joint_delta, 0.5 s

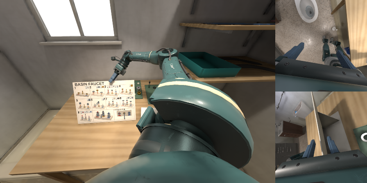R joints 105 72 -118 61 -30 76 -47, 505 -468 1084, 30 68 -67, 48 -72 -51, 40. L joints -5 125 37 118 -45 96 -136, 307 281 1277, 0 0 -100, 0 -100 0, 110. Torso joints 478. Base. Head -61 38. Camera 72 -75 1419, 39 -69 -61, -87 -49 0

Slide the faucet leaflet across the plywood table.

R482493501516506470500500 B500500500
